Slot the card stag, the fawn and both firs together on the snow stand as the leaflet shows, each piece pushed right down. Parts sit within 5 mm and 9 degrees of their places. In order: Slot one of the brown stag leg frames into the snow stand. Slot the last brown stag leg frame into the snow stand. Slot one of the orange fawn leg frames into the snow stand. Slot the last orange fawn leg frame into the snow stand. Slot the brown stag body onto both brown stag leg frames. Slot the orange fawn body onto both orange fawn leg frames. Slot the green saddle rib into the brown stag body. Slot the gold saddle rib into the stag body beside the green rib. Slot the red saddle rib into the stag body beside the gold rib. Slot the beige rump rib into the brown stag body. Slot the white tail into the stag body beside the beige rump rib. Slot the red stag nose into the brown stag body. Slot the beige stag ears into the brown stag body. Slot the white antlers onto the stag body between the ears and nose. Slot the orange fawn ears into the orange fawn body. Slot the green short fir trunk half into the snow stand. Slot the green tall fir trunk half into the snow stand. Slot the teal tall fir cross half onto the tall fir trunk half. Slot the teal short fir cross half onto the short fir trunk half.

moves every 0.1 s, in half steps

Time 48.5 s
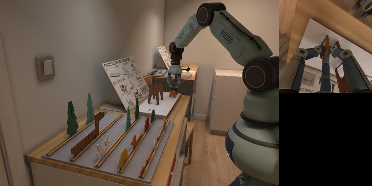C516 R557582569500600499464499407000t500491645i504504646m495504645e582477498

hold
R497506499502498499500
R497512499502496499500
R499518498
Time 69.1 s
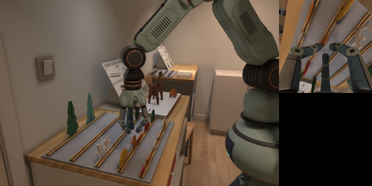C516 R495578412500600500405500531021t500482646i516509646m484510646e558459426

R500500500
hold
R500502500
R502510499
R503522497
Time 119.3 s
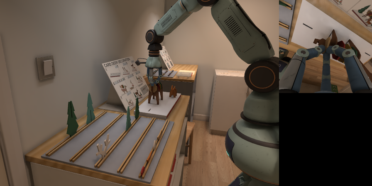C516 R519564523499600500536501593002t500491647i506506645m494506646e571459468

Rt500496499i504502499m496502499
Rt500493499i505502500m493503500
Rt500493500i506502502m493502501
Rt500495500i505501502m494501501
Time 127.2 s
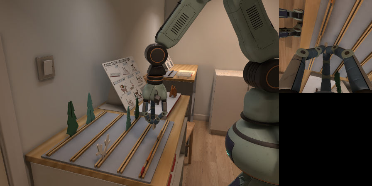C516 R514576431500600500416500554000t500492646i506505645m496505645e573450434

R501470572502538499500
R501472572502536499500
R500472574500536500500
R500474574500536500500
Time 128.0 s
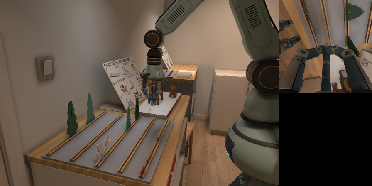C516 R515565462500600499454501589000t500492646i506505645m496505645e579448442

R501478576502536499500
R501478576502536499500
R501480576502536499500
R503482575500536500500
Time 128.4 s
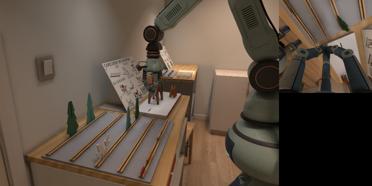C516 R516560478500600499480501598000t500492646i506505645m496505645e579448446

R503482575500536500500
R502482578502536499500
R501484576502536499500
R501486576502536499500
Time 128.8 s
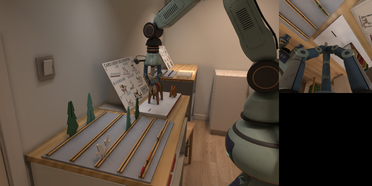C516 R516556495500600499508501600000t500492646i506505645m496505645e577450452

R503488575502536499500
R503490575502534499500
R502494574502528499500
R501500572501522502500
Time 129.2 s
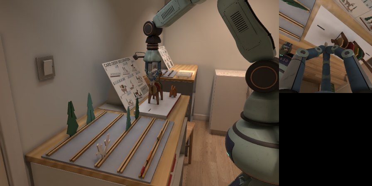C516 R517554512501600499531501595000t500492646i506505645m496505645e575454460

R501510552501512502500
R501516530
R501510513502500499500
hold
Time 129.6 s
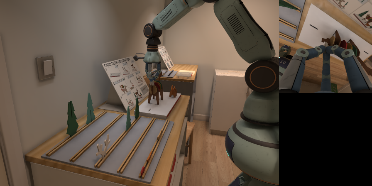C516 R517557518500600500535500594000t500492646i506505645m496505645e573457464

R500500500
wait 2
R499504498501502502500
R499510498502502504500
R500514500
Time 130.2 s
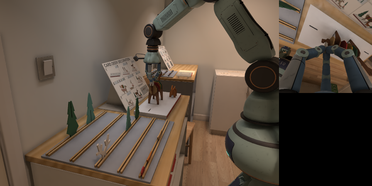C516 R517558518499600500535500593000t500492646i506505645m496505645e573456464

R500516500501500502500
R500518500
R500518500
R500520500
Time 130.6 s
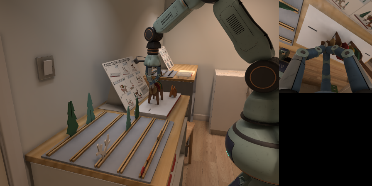C516 R517562518498600501535500593000t500492646i506505645m496505645e572457465

R500518500
R500510500
hold
hold
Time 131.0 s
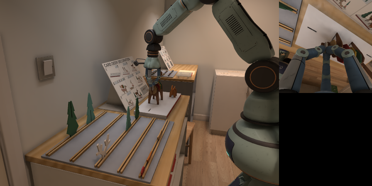C516 R517564518498600501535500594000t500492646i506505645m496505645e571458466

Rt500516491i481488486m519488486
Rt500499500i499500500m501500500
Rt500498500i502501500m498501500
Rt500496500i503502500m497502500
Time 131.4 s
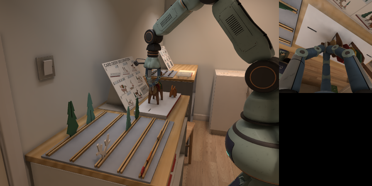C516 R517564518498600501535500593004t500489646i507506646m494506646e571458466

Rt500494500i506502500m493503500
Rt500493500i506502501m493502501
Rt500495500i506502501m493502501
Rt500498500
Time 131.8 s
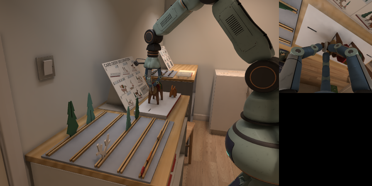C516 R517564518498600501535500593017t500482646i513509646m487509646e571458466

hold
Ri501500500
hold
hold
R500486500
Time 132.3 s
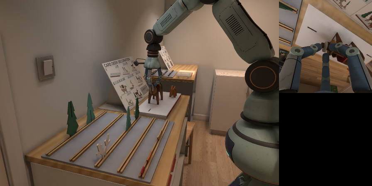C516 R517563518498600501535500594020t500482646i515509646m485510646e572458465

R500472500i501500500m499500500
R499466494
R499470483
R494476463500496500500
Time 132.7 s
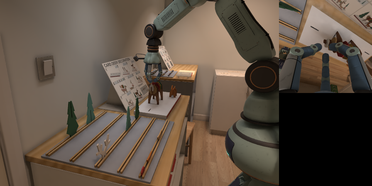C516 R517557515498600501535500594021t500482646i516509646m484510647e574456463

R493486440500490500500
R492496418500482500500
R490502404500472500500
R490506399499466498500
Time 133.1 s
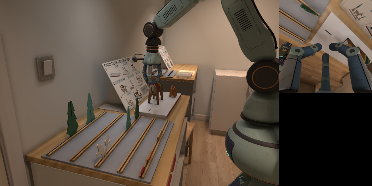C516 R515556496498600501519499598021t500482646i516509646m484510647e577451454

R490508399497464499500
R491512401497464499500
R489512402498464501500
R488514400498464501500
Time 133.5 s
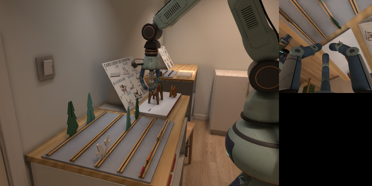C516 R512559475498600500491499600021t500482646i516509646m484510647e579448447

R490514399499462498500
R491516401499464498500
R488518400498464501500
R490518404498464501500
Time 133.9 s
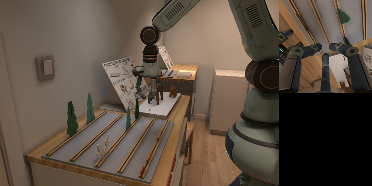C516 R510563453499600501464499593021t500482646i516509646m484510647e578448440

R490518404497464499500
R491520401497462499500
R491522401500462500500
R491522401500464500500
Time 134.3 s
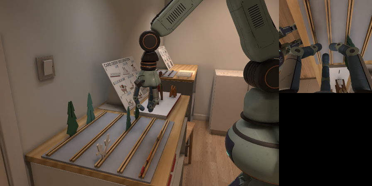C516 R508567431499600501439499579021t500482646i516509646m484510647e575449435

R490524399497464499500
R490524404497464499500
R490524404498464501500
R490526404498464501500
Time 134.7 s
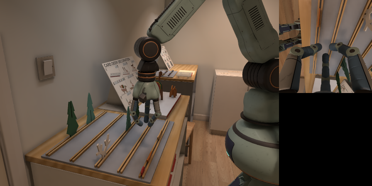C516 R506573407500600500418500557021t500482646i516509646m484510647e567453425

R491528401498464501500
R491530401500464500500
R491534406499466498500
R493534416497474499500
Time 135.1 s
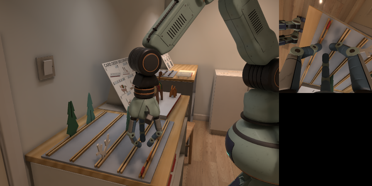C516 R504579389501600501407500537021t500482646i516509646m484510647e561458417

R493532431498484501500
R496530451498492501500
R497526473498496501500
R500514489
